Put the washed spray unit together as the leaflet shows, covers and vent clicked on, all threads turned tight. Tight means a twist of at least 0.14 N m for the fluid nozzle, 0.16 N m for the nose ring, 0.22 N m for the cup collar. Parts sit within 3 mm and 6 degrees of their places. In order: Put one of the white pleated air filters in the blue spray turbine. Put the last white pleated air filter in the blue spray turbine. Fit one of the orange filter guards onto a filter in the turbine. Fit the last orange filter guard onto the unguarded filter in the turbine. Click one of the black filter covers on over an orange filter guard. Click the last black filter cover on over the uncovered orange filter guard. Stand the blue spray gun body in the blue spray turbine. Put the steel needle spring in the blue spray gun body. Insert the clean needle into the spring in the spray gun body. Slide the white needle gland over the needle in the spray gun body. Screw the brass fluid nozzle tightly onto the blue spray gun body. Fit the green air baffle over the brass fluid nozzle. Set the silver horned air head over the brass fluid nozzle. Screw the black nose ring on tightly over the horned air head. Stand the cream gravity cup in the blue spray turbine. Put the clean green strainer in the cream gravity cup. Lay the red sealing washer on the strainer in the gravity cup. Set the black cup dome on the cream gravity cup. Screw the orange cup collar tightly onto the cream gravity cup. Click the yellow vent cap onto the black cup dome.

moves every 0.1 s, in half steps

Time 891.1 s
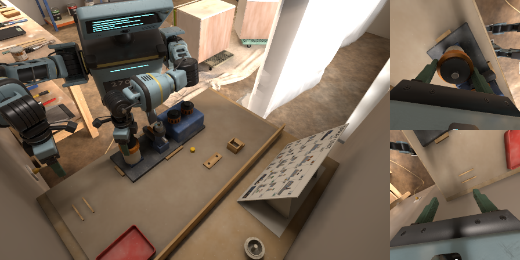C548 R401654348500600500556500417083e344612397 L445678386500600501511499599078e499625441

L500500498498610500500
L500500498498610500500e506504499
L500500498500610500500
L498500498500610500500
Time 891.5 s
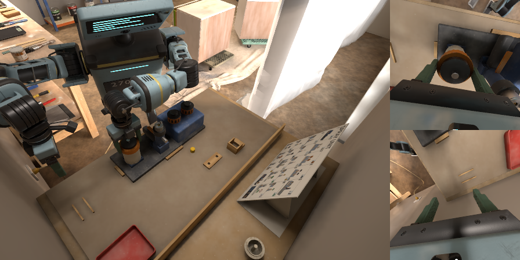C548 R401654348500600500556500417083e344613397 L446678386500600501580499560078e499626441

L498500500500612500500e502504500
L498500500500612500500
L498500500500612500500
L498500500500610500500e504510499
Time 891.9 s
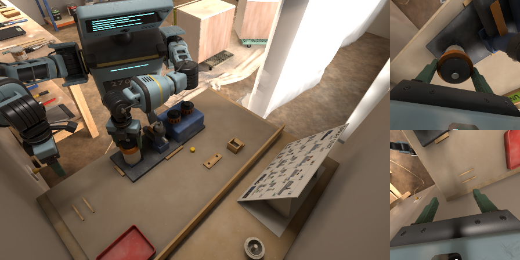C548 R401654348500600500556500417083e344612397 L445678386501600500598499481078e500628440

L500500498500602500500
L500500500500566502500
L500500500500524500500
hold
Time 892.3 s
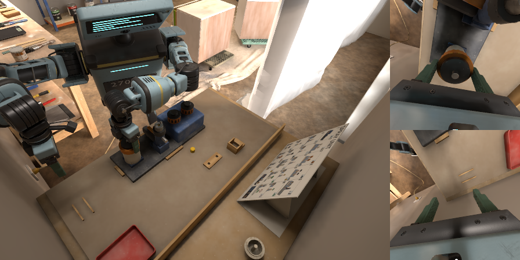C548 R401654348500600500556500417083e344612397 L445678386500600500578500437078e500629440

L500498500500500500500
L500500500500496500510
L500500500500480500508e498492500
L500500500500460500500
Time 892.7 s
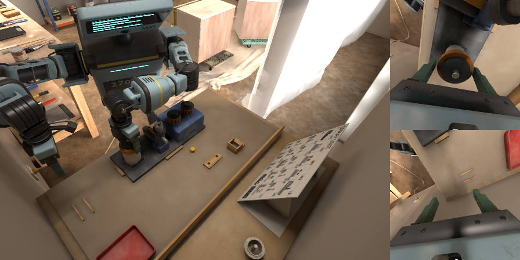C548 R401654348500600500556500417083e344612397 L445678386500600500582500442086e500629440

L500498500500428500500
L500500500500404502500e500496500
L500500500498392502500
L502500500498390500500e500492500
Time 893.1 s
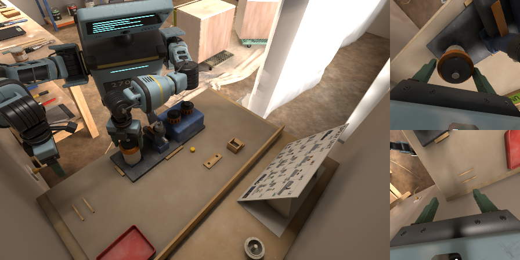C548 R401654348500600500556500417083e344613397 L445678386500600500600500503086e500628440

L500498500500390500500
L498500500500390500500e496488501
L500502500500390500500
L500500500498390500500
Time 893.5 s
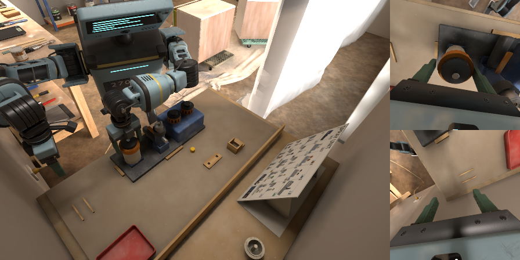C548 R401654348500600500556500417083e344612397 L445678386500600500565500576086e500626441

L500502500498390502500e502492500
L500500500498390502500
Re502498500 L500500500500390500500e498488502
L500502500500390500500
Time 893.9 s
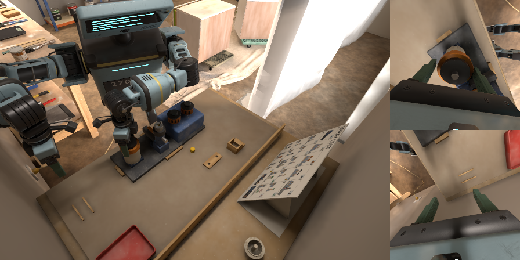C548 R401654348500600500556500417083e344612397 L445678386500600500489500599086e500624441

L500498500500390500500e499488504
L500498500500390502500
L500500500498390502500e498490500
L500500500498390500500
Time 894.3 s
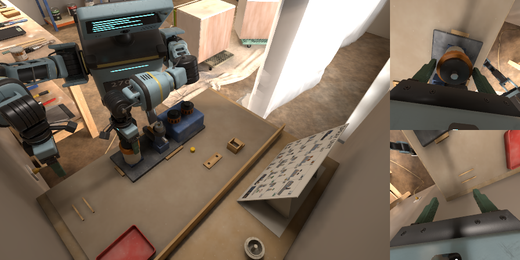C548 R401654348500600500556500417083e344612397 L445678386500600500420500560086e499622442

L502500500500388500500e494482503
L500500500500390502500
L500500500498390500500
L500500500498390500500e496488503
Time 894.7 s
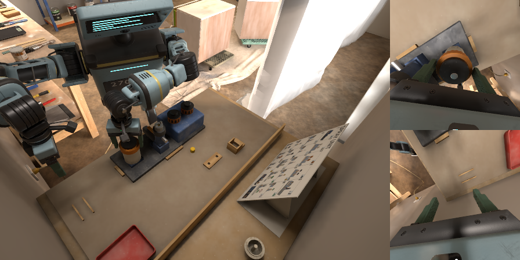C548 R401654348500600500556500417083e344612397 L445678386500600500402500481086e498619442

L500500500500390500500
L500500502500398502500e497484505
L500500500500436500500
L500498500500476500500
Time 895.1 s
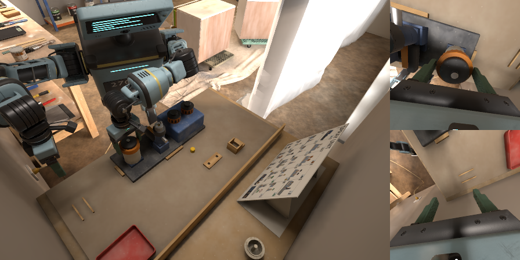C548 R401654348500600500556500417083e344612397 L445678386500600500435500424086e497616443

hold
hold
L500500500500520500488
L500500500500544500500
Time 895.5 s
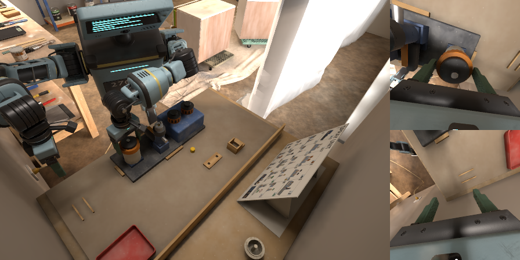C548 R401654348500600500556500417083e344612397 L445678386500600500433500426082e497616443

L500502500500574500500
L500502498500598500500e506514497
L500502498500608500500
L500502500500608500500e504508497
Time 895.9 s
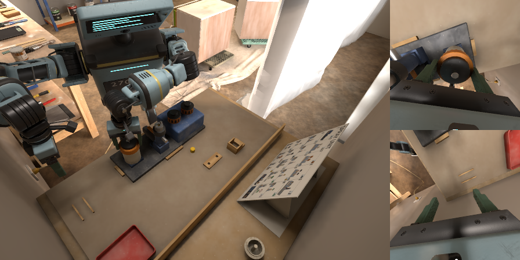C548 R401654348500600500556500417083e344612397 L445678386500600500402500482077e499619442

L500502500500612500500
L500502498502612498500
L500502498502610498500e500514498
L500502500500610498500
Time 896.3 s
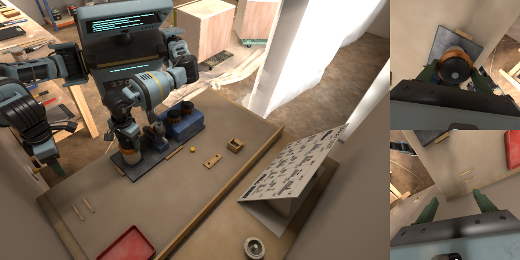C548 R401654348500600500556500417083e344612397 L445678386500600501420499560077e499622441

L500502500500610498500e504506501
L500502498500610498500
L500502498500610498500
L500502498500610498500e500508498
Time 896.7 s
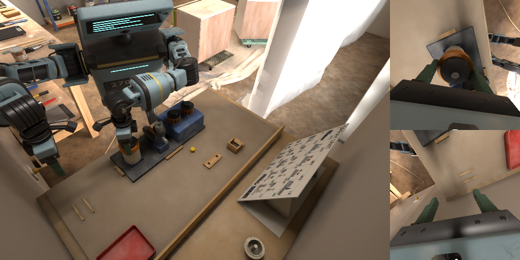C548 R401654348500600500556500417083e344612397 L445678387500600501490499599077e499625441

L502502498500612500500
L500502498500610500500
L500502498498610500500e504506499
L500500498498612498500
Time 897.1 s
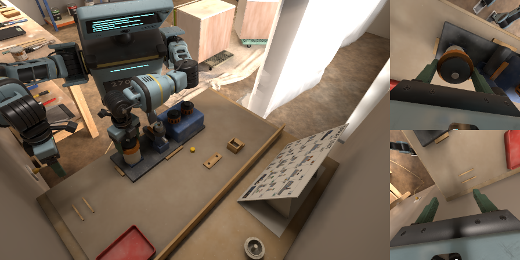C548 R401654348500600500556500417083e344612397 L445678386500600501566499575077e500626441

L500500498498610500500
L498500498500610500500e502508500
L498500498500610500500
L498500498500610500500e500502500
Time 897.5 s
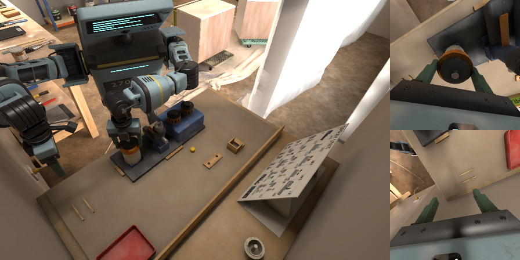C548 R401654348500600500556500417083e344612397 L445678386500600500600500503077e500628440

L498500500500612500500
L500500500500604500500
L500500500500566500500
hold
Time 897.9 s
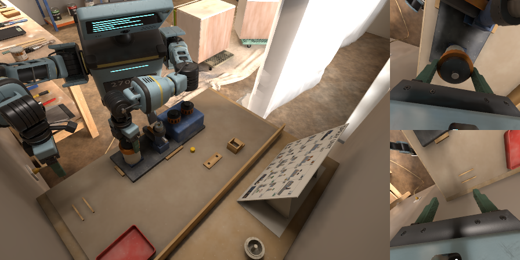C548 R401654348500600500556500417083e344612397 L445678386500600500579500438077e500629440

L500500500500504500500
hold
hold
L500500500500480500510
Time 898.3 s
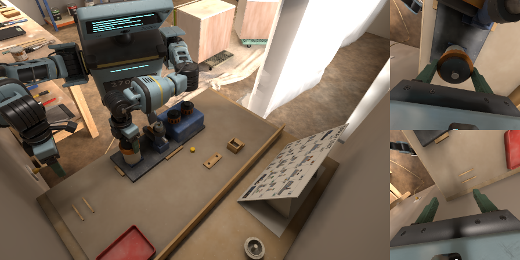C548 R401654348500600500556500417083e344612397 L445678386500600500578500437077e500630440

L500500500500456500508e498492500
L500500500500430500500
L500500500498408500500
L500500500498398500500e500490502
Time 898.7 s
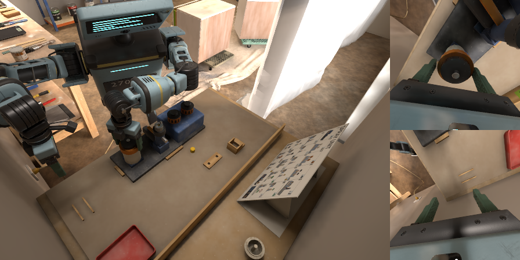C548 R401654348500600500556500417083e344612397 L445678386500600500598500481085e500629440

Re500506498 L500500500500394502500
L500500500500394502500
L500504500500394500500e498494500
L500494498498396500500
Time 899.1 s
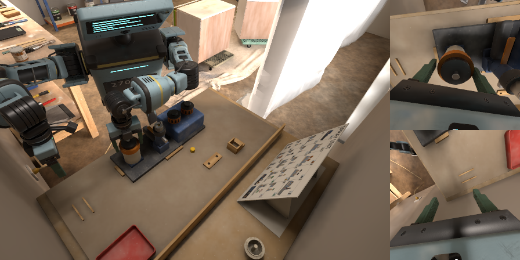C548 R401654347500600500556500417083e344613397 L445678386500600500583500556085e500627441

L500500502498394500500
L500502502500394500500e500492500
L500500500500396500500
L500498498500396502500e498490500
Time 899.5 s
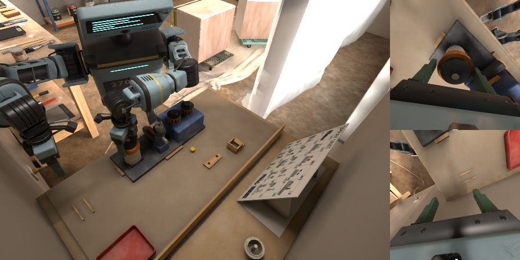C548 R401654348500600500556500417083e344613397 L445678386500600500519500598085e500625441

L500502500498396502500
Re502498500 L500500500498394500500e498488502
L500502500500396500500
L500500500500396500500e494488501
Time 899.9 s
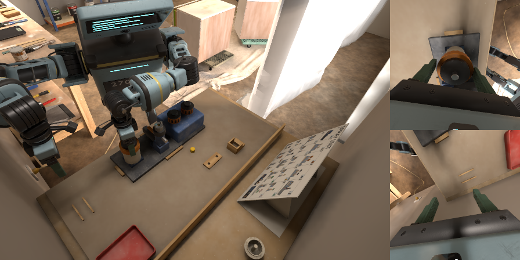C548 R401654348500600500556500417083e344613397 L445678386500600500444500583085e499623441

L500498500500394500500
L500498500498394502500
L500500500498396502500e501486504
L502500500500396500500
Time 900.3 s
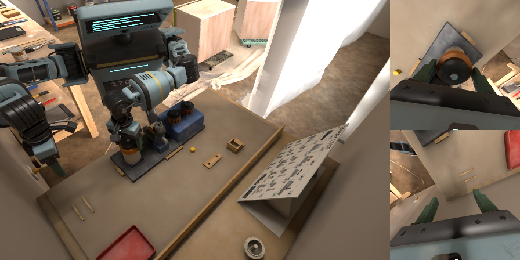C548 R401654348500600500556500417083e344612397 L445678386500600500402500519085e499621442

L500500500500396500500
L500502500500394502500e497484505
L500500500498394502500
L500498500498394500500
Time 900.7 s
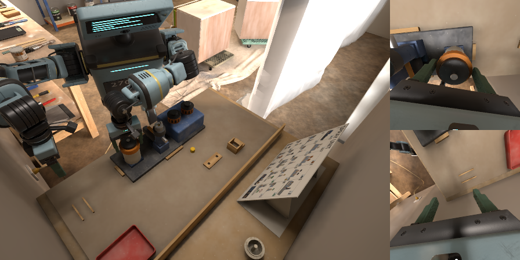C548 R401654348500600500556500417083e344613397 L445678386500600500417500444085e498618443

L500500502500396500500
L500500500500396500500e495486505
L500500500498396500500
L500500500498394500500e493482505
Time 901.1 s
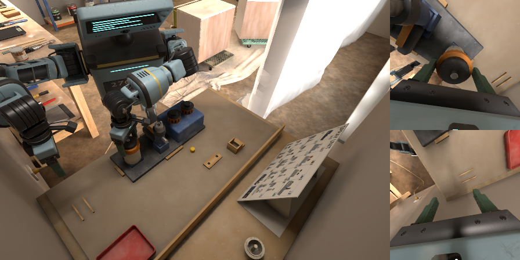C548 R401654348500600500556500417083e344613397 L445678386500600500481500402085e497615443

L500500500500402502500
L500500500500440500500
hold
L500500500500498500500
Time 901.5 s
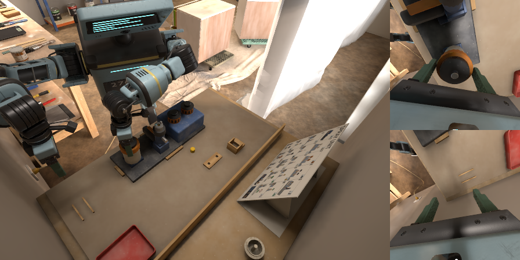C548 R401654348500600500556500417083e344613397 L445678386500600500527500404085e496613444

hold
L500500500500502500489
L500500500500520500500
L500500500500542500500e504504499
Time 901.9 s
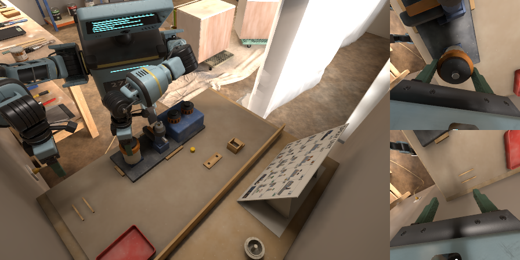C548 R401654348500600500556500417083e344613397 L445678386500600500522500402078e496613444

L500500500500572500500
L500500500500596500500e505512495
L500500500502606500500
L500500500502608500500e503514495
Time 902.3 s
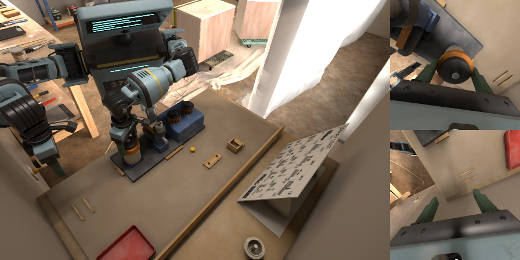C548 R401654348500600500556500417083e344613397 L445678386500600500459500409078e497616443

L500500500500608500500
L500500500500608500500
L500500500500608500500e506514497
L500500498502608500500
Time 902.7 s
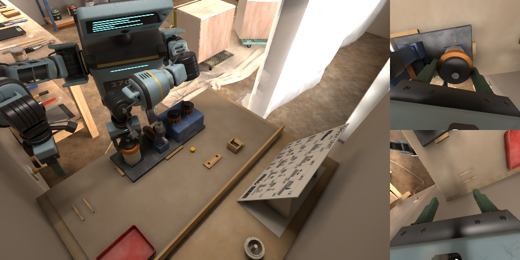C548 R401654348500600500556500417083e344613397 L445678386500600500406500467078e499619442

L500500498500608498500e499510496
L500500500500610498500
L500500500500608500500
L502502500500608500500e504510497
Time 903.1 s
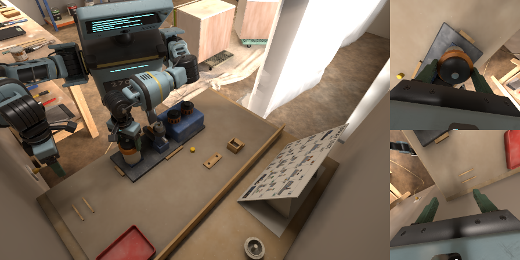C548 R401654348500600500556500417083e344613397 L445678386500600500411500545078e499622441

L502502500500608498500
L502500500500608498500
L502500498499608496500e495506497
L500500498500608498500
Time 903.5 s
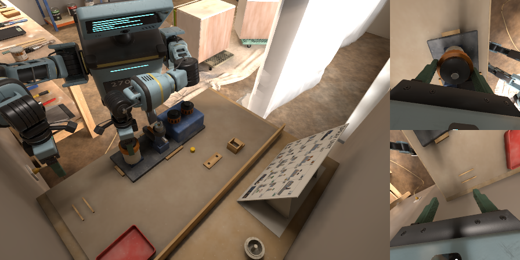C548 R401654348500600500556500417083e344613397 L445678386499600501471499596078e500625441

L500500498500608498500e498506498
L500500498498608498500
L500500498498608500500e502506498
L500500498500608500500
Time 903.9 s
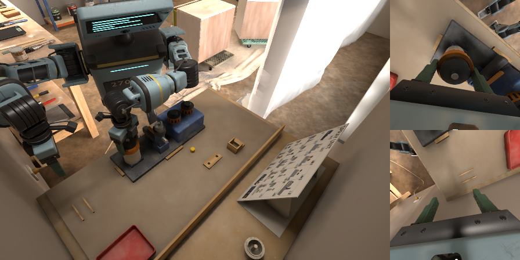C548 R401654348500600500556500417083e344613397 L445678386500600501549499587078e500626441

L500500498500604500500
L498500498498596500500e502500500
L498500498498564500500
L498500498498528502500
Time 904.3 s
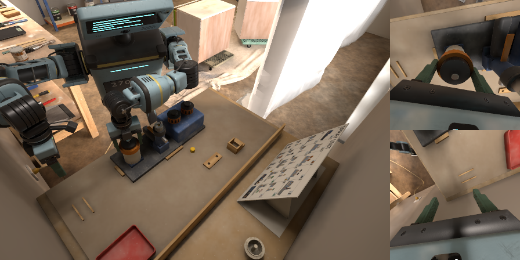C548 R401654348500600500556500417083e344613397 L446678386501600500591499540078e499627441

L498500500500510502500
hold
hold
hold
hold
